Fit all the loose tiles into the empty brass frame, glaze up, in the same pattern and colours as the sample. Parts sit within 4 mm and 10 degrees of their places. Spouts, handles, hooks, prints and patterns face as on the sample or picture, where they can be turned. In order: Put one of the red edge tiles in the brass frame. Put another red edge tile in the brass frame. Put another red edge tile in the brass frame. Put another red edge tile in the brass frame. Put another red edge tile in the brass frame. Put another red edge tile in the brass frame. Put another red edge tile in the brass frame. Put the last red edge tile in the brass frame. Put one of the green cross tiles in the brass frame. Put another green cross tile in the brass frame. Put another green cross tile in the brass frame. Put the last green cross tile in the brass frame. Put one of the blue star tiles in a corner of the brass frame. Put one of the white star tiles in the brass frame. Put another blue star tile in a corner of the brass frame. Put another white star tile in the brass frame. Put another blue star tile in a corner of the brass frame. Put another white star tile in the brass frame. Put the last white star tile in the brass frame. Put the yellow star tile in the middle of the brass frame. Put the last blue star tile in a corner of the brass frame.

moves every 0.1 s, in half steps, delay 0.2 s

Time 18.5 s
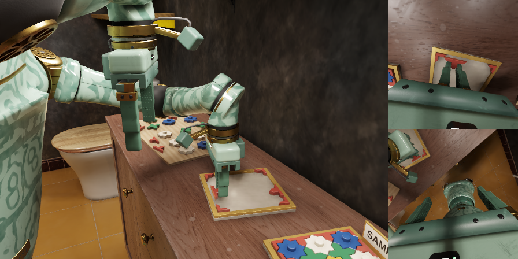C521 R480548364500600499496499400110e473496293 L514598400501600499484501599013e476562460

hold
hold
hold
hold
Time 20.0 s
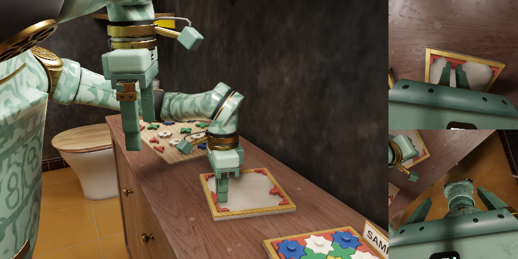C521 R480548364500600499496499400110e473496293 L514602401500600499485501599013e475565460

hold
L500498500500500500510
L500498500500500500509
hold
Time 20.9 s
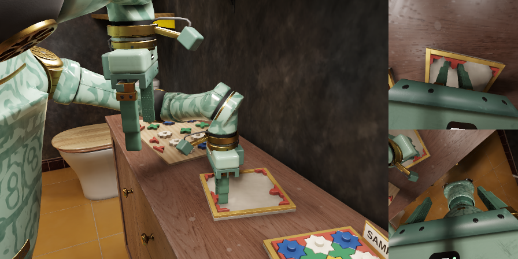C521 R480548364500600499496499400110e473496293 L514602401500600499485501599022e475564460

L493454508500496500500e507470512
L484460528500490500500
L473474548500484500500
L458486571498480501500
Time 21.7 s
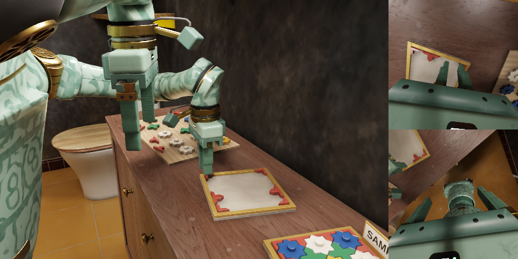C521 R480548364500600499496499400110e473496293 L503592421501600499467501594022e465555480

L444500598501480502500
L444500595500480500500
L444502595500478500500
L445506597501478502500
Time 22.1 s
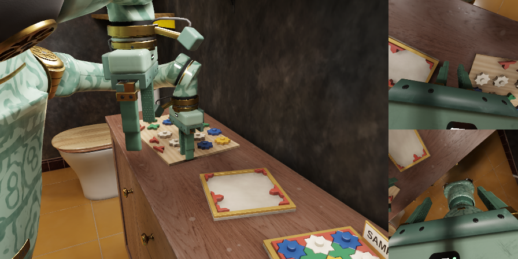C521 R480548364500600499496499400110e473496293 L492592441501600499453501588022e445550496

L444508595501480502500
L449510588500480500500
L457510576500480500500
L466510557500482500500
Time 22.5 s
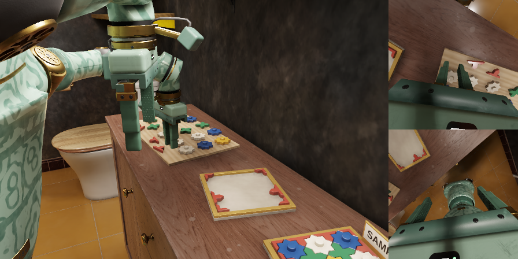C521 R480548364500600499496499400110e473496293 L482594458501600499442501581022e427540504

L477510539500486500500
L489506520500492500500
L495504507
hold
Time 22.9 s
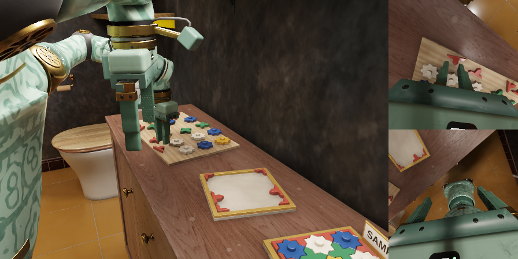C521 R480548364500600499496499400110e473496293 L476596470501600499432502573022e413526505

hold
hold
L499506498
L497514499
L497520499
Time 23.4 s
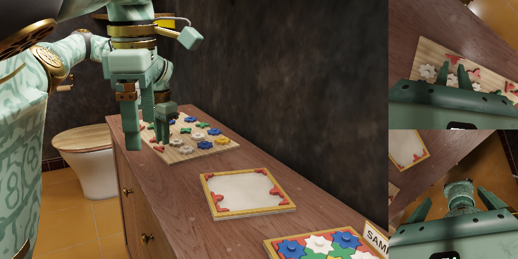C521 R480548364500600499496499400110e473496293 L475597470501600499432501573022e413526505

L500520500
L500516500
L500510500
hold
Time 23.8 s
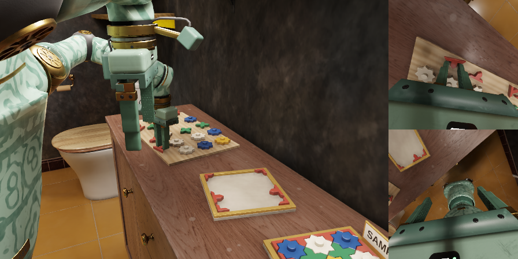C521 R480548364500600499496499400110e473496293 L475601470501600499432501573022e414527505

hold
L497500499
hold
L500500500500502500478
L500498500
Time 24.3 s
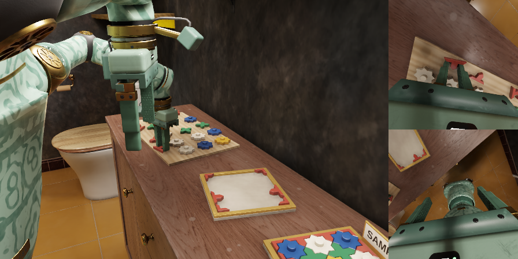C521 R480548364500600499496499400110e473496293 L475602470501600499432501573022e414528505

hold
hold
hold
hold
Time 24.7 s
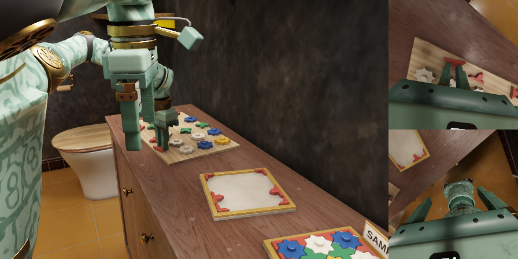C521 R480548364500600499496499400110e473496293 L475602470501600499433501574013e414528505

L500492500
L500482500
L501468497
L506460490500504500500
L520466470501512502500
L534480448501520502500
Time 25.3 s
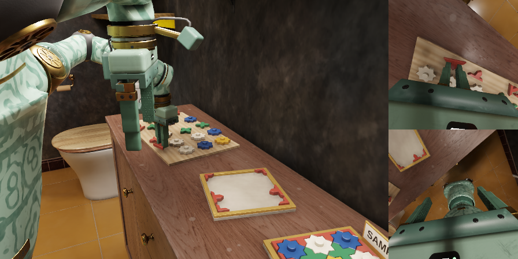C521 R480548364500600499496499400110e473496293 L476598469501600499433502574013e414527505

L548492428500522500500
L556498414500524500500
L559500407500524500500
L561500406499524498500
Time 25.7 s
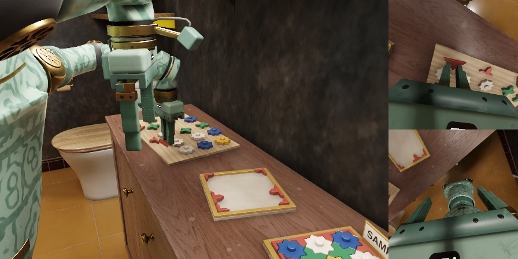C521 R480548364500600499496499400110e473496293 L484593457500600499444501583013e430543503

L563500405499524498500
L561500406499526498500
L559504407500526500500
L559510410502524499500
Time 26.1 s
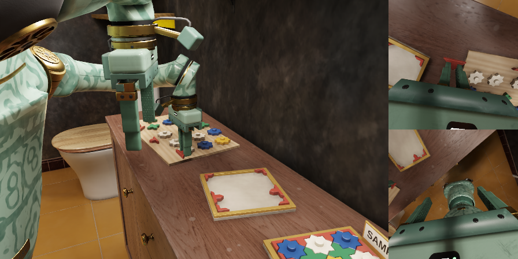C521 R480548364500600499496499400110e473496293 L497594437500600499460501591013e453555490

L552514419501524497500
L542516434499522498500
L527516454497518499500
L516514472499512498500
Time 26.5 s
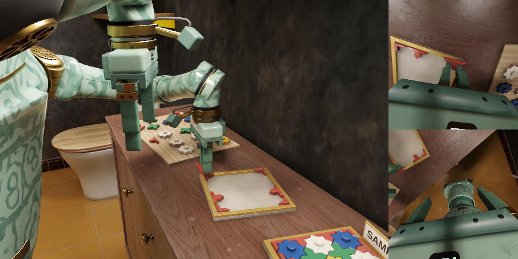C521 R480548364500600499496499400110e473496293 L509596419500600499477500597013e468560474

L507510489499506498500
L501506497
hold
L498502501
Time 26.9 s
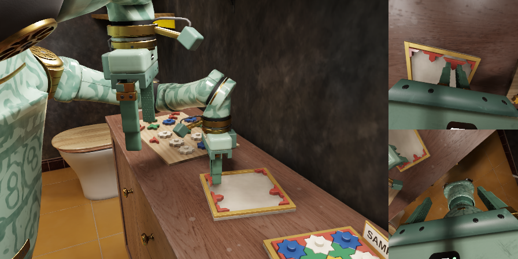C521 R480548364500600499496499400110e473496293 L512598414500600499484501599013e470562471

hold
hold
hold
L498500501
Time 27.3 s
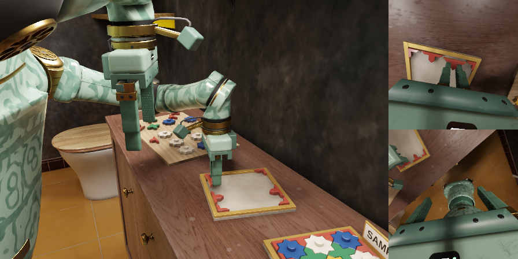C521 R480548364500600499496499400110e473496293 L512599414500600499484501599013e470562471

L499502503
L499506503e498512497
L500510500
L499512498
L499512498
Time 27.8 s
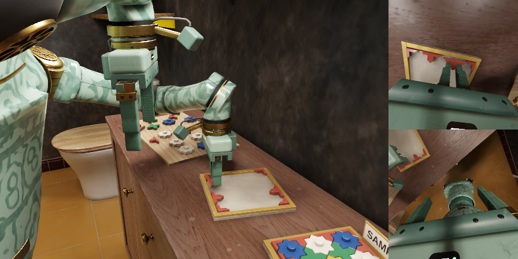C521 R480548364500600499496499400110e473496293 L512601414500600499484501599013e469564470

L497508499
L498504501
hold
hold
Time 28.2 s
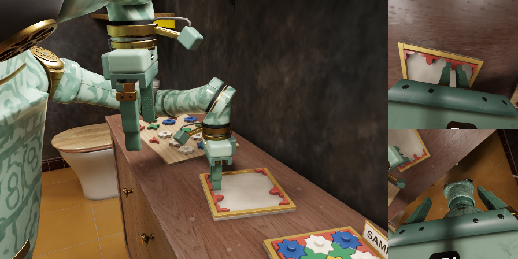C521 R480548364500600499496499400110e473496293 L512602414500600499484501599013e469566470

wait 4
L499500498500500500510
L499500498500500500509
hold
hold
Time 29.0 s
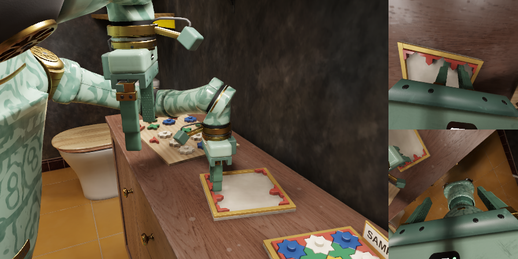C521 R480548364500600499496499400110e473496293 L512603414500600499484501599023e469566470

L498492501
L498484501
L498470501
L496456505
L486456520500496500500
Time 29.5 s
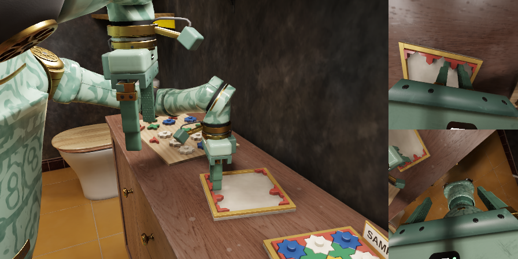C521 R480548364500600499496499400110e473496293 L512601414500600499484501599022e469563471

L471468542500494500500
L457482565500492500500e454484559
L443492582500490500500e432490570
L437498590501490502500e417486576
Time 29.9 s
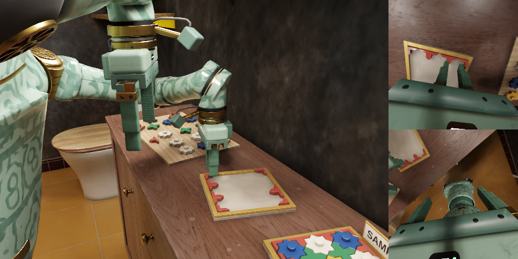C521 R480548364500600499496499400110e473496293 L508593420501600499481501598022e465557480

L433500592501490502500e407478575
L434500594501490502500e400468570
L434500594500490500500e391454564
L434500597500490500500
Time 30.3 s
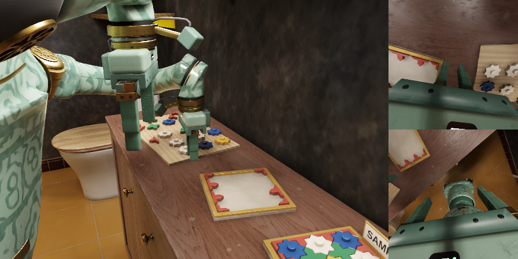C521 R480548364500600499496499400110e473496293 L497592437501600499475501597022e451555491

L434500597501490502500
L434500594501490502500
L434502594500490500500
L437506590500490500500e405384493
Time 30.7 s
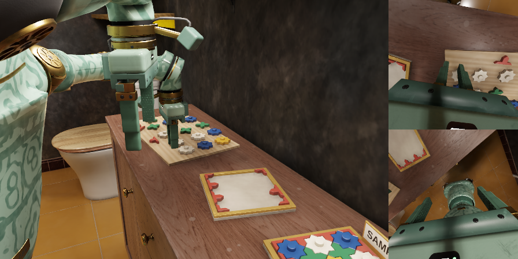C521 R480548364500600499496499400110e473496293 L483593457501600499468501595022e426540504

L440508584500490500500e421418484
L453510569500490500500
L465510551500492500500
L477508532500494500500
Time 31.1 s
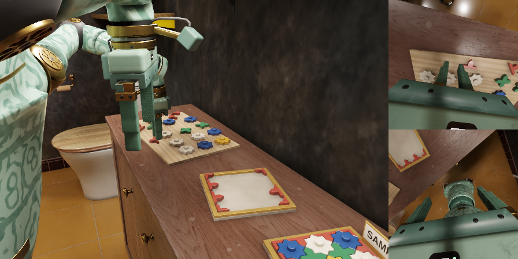C521 R480548364500600499496499400110e473496293 L469595478501600499460501592022e403514502

L488506516
hold
hold
L499500498
